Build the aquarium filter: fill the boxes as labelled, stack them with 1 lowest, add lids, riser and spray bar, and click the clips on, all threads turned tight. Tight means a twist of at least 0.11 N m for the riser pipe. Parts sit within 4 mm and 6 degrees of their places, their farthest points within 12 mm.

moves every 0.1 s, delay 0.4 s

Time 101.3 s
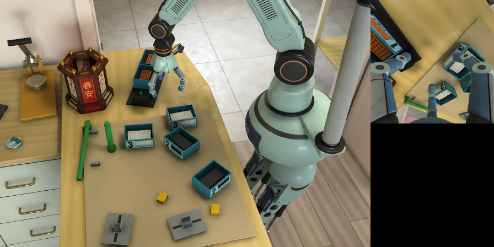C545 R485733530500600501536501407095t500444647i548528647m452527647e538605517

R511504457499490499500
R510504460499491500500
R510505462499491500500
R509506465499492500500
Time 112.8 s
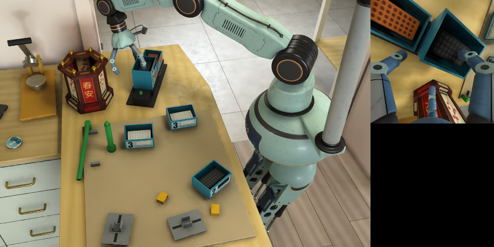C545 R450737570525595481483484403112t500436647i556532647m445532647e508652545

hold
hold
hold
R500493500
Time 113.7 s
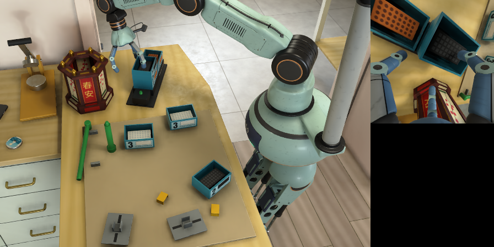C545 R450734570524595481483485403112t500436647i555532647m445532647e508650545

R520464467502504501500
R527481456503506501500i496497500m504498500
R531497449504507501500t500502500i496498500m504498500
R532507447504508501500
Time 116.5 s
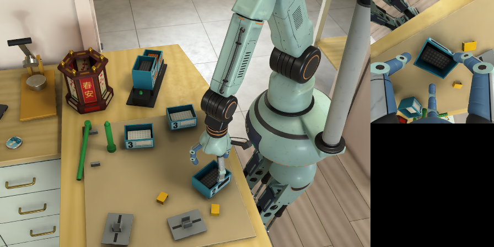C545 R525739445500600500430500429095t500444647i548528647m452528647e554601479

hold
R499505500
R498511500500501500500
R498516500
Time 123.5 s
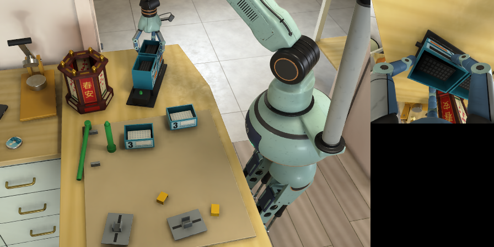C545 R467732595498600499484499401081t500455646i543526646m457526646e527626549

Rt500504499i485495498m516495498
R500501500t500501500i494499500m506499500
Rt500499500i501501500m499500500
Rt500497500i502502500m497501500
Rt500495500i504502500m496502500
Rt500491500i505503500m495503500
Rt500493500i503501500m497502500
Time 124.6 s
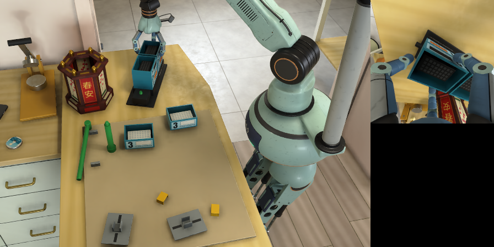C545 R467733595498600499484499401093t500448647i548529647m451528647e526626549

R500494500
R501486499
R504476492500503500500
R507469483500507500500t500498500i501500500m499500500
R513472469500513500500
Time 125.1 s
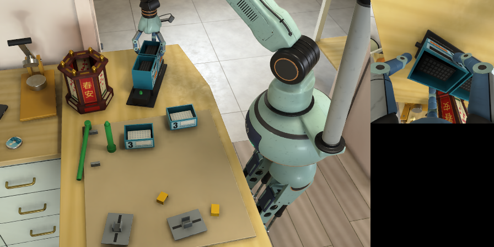C545 R467733595498600499484499401093t500446646i548528647m453528647e526626549

R519480456499519499500
R522489448499522499500
R523497445500523499500
R524503444500523499500
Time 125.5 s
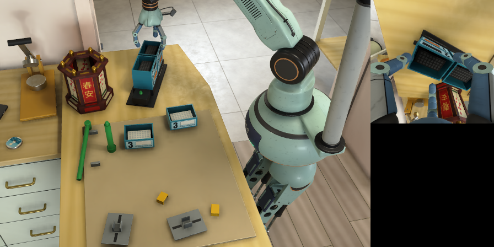C545 R469722589498600500477499403094t500445646i548527647m452528647e530620545

R525507443499524499500
R525512442499525499500
R524516443499524499500
R522518448499522499500
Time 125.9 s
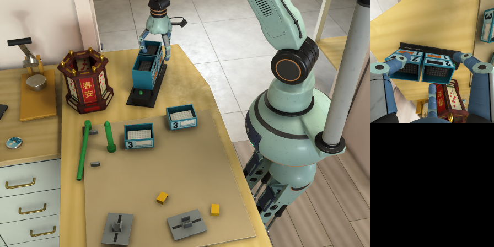C545 R479718566498600500446499416095t500444646i548528647m452528647e539607531

R521520451499521499500
R519521456499519499500
R518521458499518500500
R515520464500515500500
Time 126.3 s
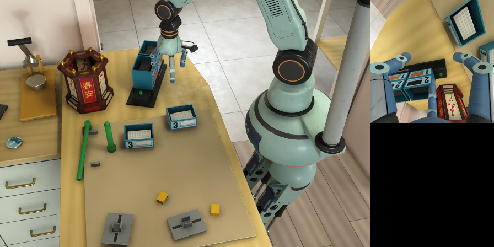C545 R490724541499600500419499441095t500444646i548528647m452528647e546600519

R514519468500513499500
R509516478499509500500
R505512488499505500500
R502507496
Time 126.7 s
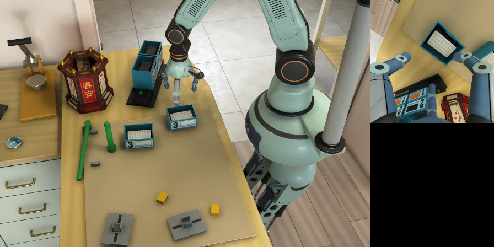C545 R498733522499600500406499466095t500444646i548528647m452528647e547599513

R500503499
hold
hold
R500500500500501500500
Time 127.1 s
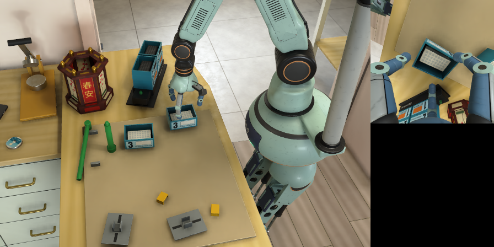C545 R501739514500600500403500477095t500444646i548528647m452528647e544601509

hold
hold
R500504501
R499510501
R499516501
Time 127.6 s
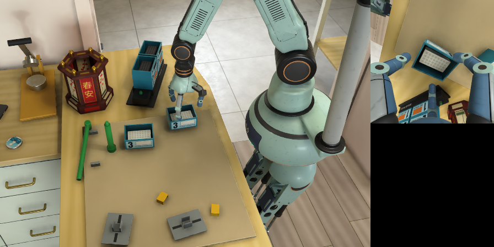C545 R501740514500600500402500478095t500444646i548528647m452528647e543601509

R499519500
R500516500
R500511500
R500505500
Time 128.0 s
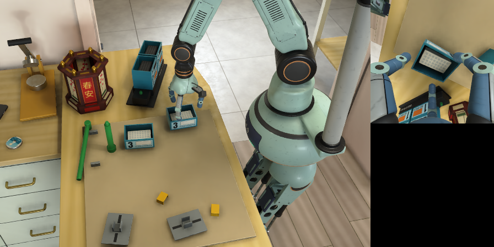C545 R501742514500600500402500478095t500444646i548528647m452528647e541602509

hold
hold
Rt500512500i489494500m510494500
hold
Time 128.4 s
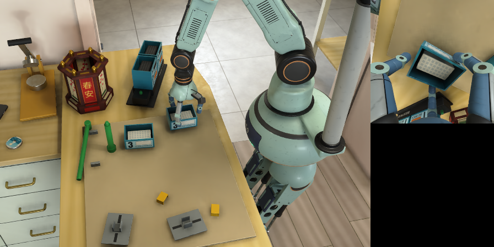C545 R501749514500600500402500478095t500444646i548528647m452528647e535606510

Rt500511500i489494500m510494500
Rt500501500i496499500m504499500
Rt500506499i490495499m511495499
Rt500512498i483491497m518491497
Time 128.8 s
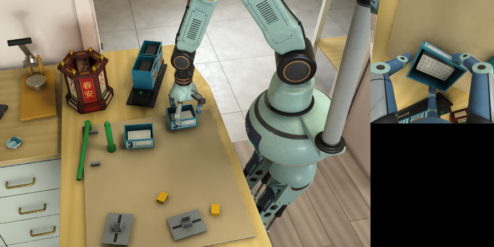C545 R501749514500600500402500478086t500450647i544525647m455525647e535606510

Rt500514498i481489496m520490496
Rt500513498
R500500500
Ri481491497
hold
R500497500
R500491501
R498481504500498500500
R493470509500494500500
R486462518500488500500
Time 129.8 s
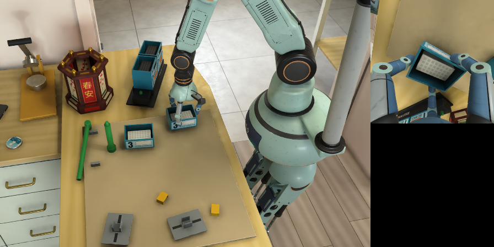C545 R501749514500600500402500478082t500452646i543524647m457524647e534607510

R479458530500482500500i480492497
R474460537500477500500
R470463542500473500500
R468468545500472500500
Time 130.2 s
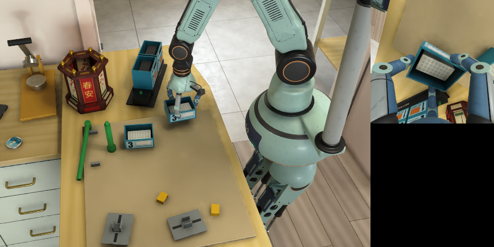C545 R499739517500600500404500472082t500452646i543524647m457524647e541602510

R467472547500471500500
R467479546501471500500
R470486542501473500500
R474492537500476500500
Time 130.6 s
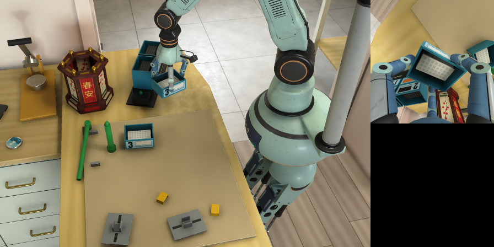C545 R487722534500600499421499439082t500453646i543524647m457524647e548599515

R478496531500480501500
R479498528501482501500m520492497
R480500527501483501500
R484503523500485500500
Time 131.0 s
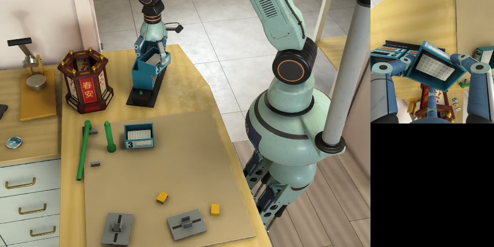C545 R473713553500600499452500412082t500453646i543524647m456524647e541604523

R490506515500490500500
R494506507501495501500
R498505502
R500503500
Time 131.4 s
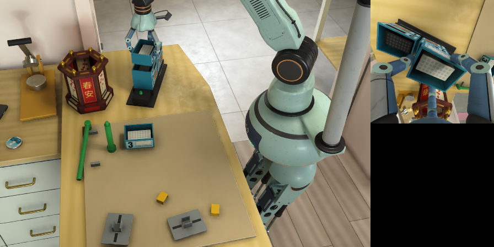C545 R464713566500600499478499402082t500453646i543524647m457525647e534610530

hold
R500500500
Ri479492496
hold
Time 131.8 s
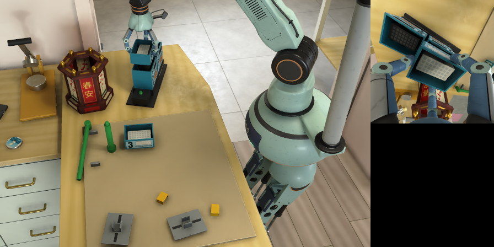C545 R462715569500600500485500401082t500453646i543524647m457525647e531614532

hold
R500503498
R501507496
R501511496
R500512498
R500510499
R500507500
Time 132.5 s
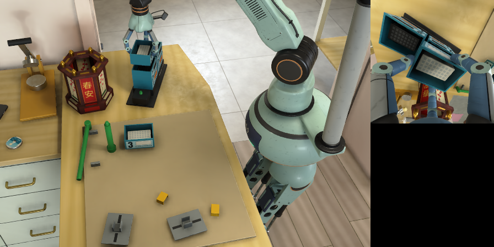C545 R462716569500600500485500401082t500453646i543525647m457525647e531614532

R500504500
hold
hold
Rt500509499i484494498m516494498
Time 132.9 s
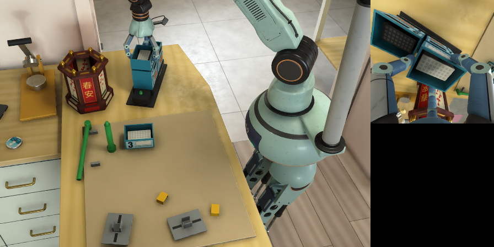C545 R462721567500600500485500401082t500453646i543525647m457525647e529615533

Rt500503500i495498500m505498500
Rt500499500i501501500m499500500
Rt500497500i503502500m497501500
Rt500495500i504502500m496502500
Rt500493500i504502500m496503500
Rt500495500i502501500m499502500
Rt500498500m501500500
Ri499500500
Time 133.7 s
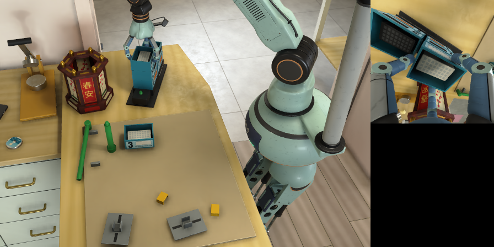C545 R462722568500600500485500401087t500451646i545526647m454526647e529615533

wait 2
R500493500
R500485498500502500500
R500475489500506500500
R500469477500511500500t500498500i501500500m499501500
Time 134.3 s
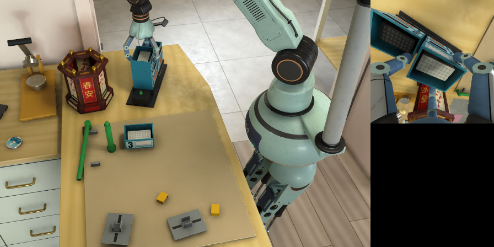C545 R462722567500600500485500401093t500446646i547528647m453527647e529615533

R501477463500518499500
R502490450500524499500t500499500
R502502443500527500500
R501509439500529500500
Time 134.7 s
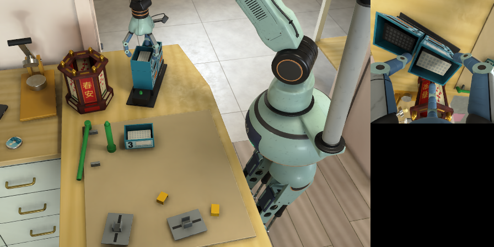C545 R462715565499600500481500402093t500446646i547528647m453527647e531613531

R501516437499530500500
R501522438499530500500
R502528438499531500500
R502531442500529500500
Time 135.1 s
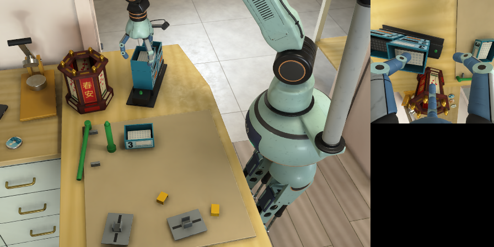C545 R463710545500600501450500414095t500444646i548528647m452528647e536607521

R501531448500526500500
R501530453499523500500
R501529459499520500500
R501528463499518501500
